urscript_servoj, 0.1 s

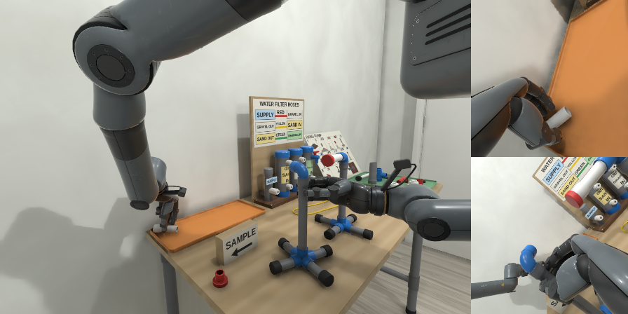R joints -7 17 -63 99 -3 10 94, 328 189 186, -17 99 0, 99 17 0, 14, tips 17 31 123, 25 61 124, 6 61 124, -14 61 121. L joints 19 76 -70 64 -2 5 83, 502 580 33, 1 15 -99, -100 7 0, 33, tips 17 -22 124, 26 -71 125, 6 -72 124, -13 -40 66. Torso joints 753. Camera -173 343 351, 99 1 -16, 1 -100 -4
servoj([-0.1179, 0.2997, -1.0989, 1.7193, -0.0466, 0.1703, 1.6477]) # right
rq_move(219) # right
set_thumb([0.017, 0.031, 0.123]) # right
set_index([0.025, 0.061, 0.124]) # right
set_middle([0.006, 0.061, 0.124]) # right
set_ring([-0.014, 0.061, 0.121]) # right
servoj([0.3326, 1.3185, -1.2140, 1.1242, -0.0272, 0.0830, 1.4452]) # left
rq_move(168) # left
set_thumb([0.017, -0.022, 0.124]) # left
set_index([0.026, -0.071, 0.125]) # left
set_middle([0.006, -0.072, 0.124]) # left
set_ring([-0.013, -0.040, 0.066]) # left
set_torso([0.753])

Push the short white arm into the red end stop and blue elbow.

servoj([-0.1170, 0.3007, -1.0991, 1.7155, -0.0445, 0.1667, 1.6495]) # right
rq_move(255) # right
set_thumb([0.023, 0.074, 0.100]) # right
set_index([0.023, 0.034, 0.112]) # right
set_middle([0.006, 0.046, 0.117]) # right
set_ring([-0.013, 0.054, 0.118]) # right
servoj([0.3233, 1.2804, -1.1976, 1.0784, -0.0255, 0.0934, 1.4232]) # left
rq_move(166) # left
set_ring([-0.013, -0.041, 0.065]) # left
